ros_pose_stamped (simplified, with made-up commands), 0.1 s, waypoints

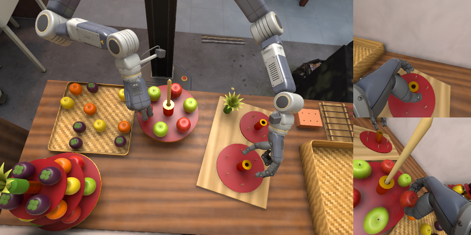R 531 0 160, 0 0 -100, 93 36 0, 45, tips 15 16 124, 25 75 125, 6 76 125, -10 43 56, -22 42 51. L 695 398 122, 33 -55 -77, -86 -51 0, 70, tips 15 -4 125, 24 -89 126, 7 -89 125, -10 -41 66, -22 -39 60. Base. Camera 820 94 809, -37 3 -93, -6 100 6
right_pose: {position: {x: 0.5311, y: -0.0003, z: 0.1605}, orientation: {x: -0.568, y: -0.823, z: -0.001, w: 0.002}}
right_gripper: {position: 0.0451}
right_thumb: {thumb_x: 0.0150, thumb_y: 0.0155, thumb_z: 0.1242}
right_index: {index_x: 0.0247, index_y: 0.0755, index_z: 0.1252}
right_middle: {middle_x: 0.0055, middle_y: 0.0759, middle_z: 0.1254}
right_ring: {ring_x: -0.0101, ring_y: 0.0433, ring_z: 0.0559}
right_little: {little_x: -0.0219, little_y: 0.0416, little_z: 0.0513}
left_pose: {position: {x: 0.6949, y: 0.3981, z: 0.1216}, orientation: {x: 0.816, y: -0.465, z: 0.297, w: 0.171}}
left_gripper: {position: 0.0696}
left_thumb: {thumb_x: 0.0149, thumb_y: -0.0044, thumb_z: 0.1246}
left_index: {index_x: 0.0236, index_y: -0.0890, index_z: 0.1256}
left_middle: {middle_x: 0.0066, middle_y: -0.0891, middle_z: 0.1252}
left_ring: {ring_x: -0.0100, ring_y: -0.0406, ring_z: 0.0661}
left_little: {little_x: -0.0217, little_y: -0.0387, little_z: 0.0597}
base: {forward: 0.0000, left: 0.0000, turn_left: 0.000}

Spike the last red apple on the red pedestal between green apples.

right_pose: {position: {x: 0.5303, y: 0.0000, z: 0.1341}, orientation: {x: -0.568, y: -0.823, z: -0.001, w: 0.002}}
right_gripper: {position: 0.0314}
right_thumb: {thumb_x: 0.0170, thumb_y: 0.0428, thumb_z: 0.1181}
right_index: {index_x: 0.0221, index_y: 0.0603, index_z: 0.1221}
right_middle: {middle_x: 0.0061, middle_y: 0.0621, middle_z: 0.1210}
right_ring: {ring_x: -0.0102, ring_y: 0.0435, ring_z: 0.0557}
right_little: {little_x: -0.0212, little_y: 0.0407, little_z: 0.0521}
left_pose: {position: {x: 0.6948, y: 0.3975, z: 0.1219}, orientation: {x: 0.817, y: -0.463, z: 0.296, w: 0.171}}
left_gripper: {position: 0.0694}
left_thumb: {thumb_x: 0.0153, thumb_y: -0.0048, thumb_z: 0.1246}
left_index: {index_x: 0.0234, index_y: -0.0887, index_z: 0.1255}
left_middle: {middle_x: 0.0065, middle_y: -0.0887, middle_z: 0.1252}
left_ring: {ring_x: -0.0101, ring_y: -0.0405, ring_z: 0.0657}
left_little: {little_x: -0.0214, little_y: -0.0386, little_z: 0.0597}
base: {forward: -0.0004, left: -0.0002, turn_left: 0.000}
